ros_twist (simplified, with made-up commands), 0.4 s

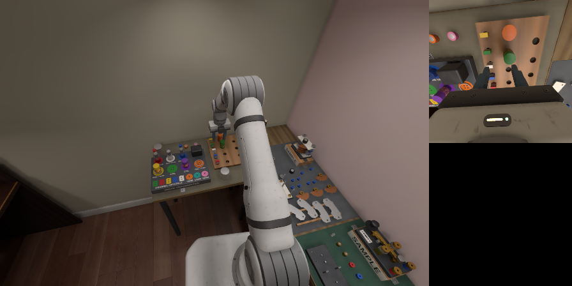R 694 38 827, -1 0 -100, 12 -99 0, 48. Base. Camera 3 141 1528, 68 -8 -73, -11 -99 0

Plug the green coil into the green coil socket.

twist: {linear: {x: 0.029, y: -0.047, z: -0.039}, angular: {x: 0.00, y: 0.00, z: 0.00}}
gripper: {position: 0.048}
cmd_vel: {linear: {x: 0.000, y: 0.000}, angular: {z: 0.000}}
